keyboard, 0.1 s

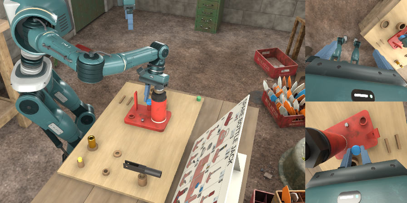R -9 755 986, -16 95 -27, -86 0 51, 26. L -104 542 1285, 0 100 0, 17 0 -99, 110. Base. Camera 828, 0 61 79, 100 0 0

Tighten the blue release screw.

R> x26
